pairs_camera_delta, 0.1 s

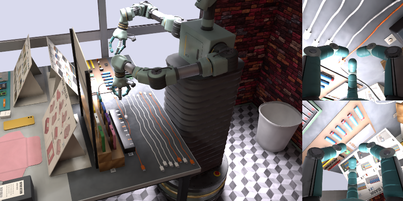R -222 -305 1935, -31 89 35, -70 4 -72, 30, tips 0 -23 146, 19 11 146, -20 11 146. L -180 -21 1835, -3 81 59, 2 59 -81, 18, tips 0 17 132, 15 -8 133, -15 -9 132. Base. Camera 1116, 3 -81 -59

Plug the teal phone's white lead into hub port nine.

R: position x=+0 y=+0 z=+0 grip=-1 thumb thumb_x=+0 thumb_y=+0 thumb_z=+0 index index_x=+0 index_y=+0 index_z=+0 middle middle_x=+0 middle_y=+0 middle_z=+0 | L: position x=+1 y=+13 z=+10 thumb thumb_x=+0 thumb_y=-1 thumb_z=-1 index index_x=+0 index_y=+0 index_z=+0 middle middle_x=+0 middle_y=+0 middle_z=+0 | base forward=+0 left=+0 turn_left=+0.0
